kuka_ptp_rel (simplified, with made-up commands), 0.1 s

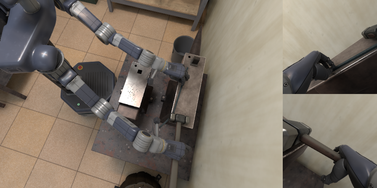R joints 44 60 -1 53 28 -58 -28, 640 -611 803, 39 -11 -91, 87 -28 41, 49, tips 16 2 124, 16 89 125, 6 43 74, -10 41 68, -21 37 63. L joints -42 80 -9 19 -29 -42 41, 688 -278 846, 46 -16 -87, -82 28 -49, 0, tips 16 -48 121, 28 -52 125, 3 -57 126, -12 -48 119, -28 -52 110. Torso joints 354. Camera 447 -604 1646, 3 32 -95, 100 -8 0

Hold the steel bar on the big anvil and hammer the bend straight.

R: PTP_REL {A1 -0.12, A2 -0.36, A3 0.30, A4 -0.26, A5 0.80, A6 1.54, A7 -1.04}
R: GRIP(44.1)
R: SET_thumb({thumb_x -1.7, thumb_y -0.4, thumb_z 0.7})
R: SET_little({little_x 0.4, little_y 0.5, little_z -1.0})
L: PTP_REL {A1 -0.01, A2 0.03, A3 -0.01, A4 -0.07, A5 -0.01, A6 0.03, A7 0.03}
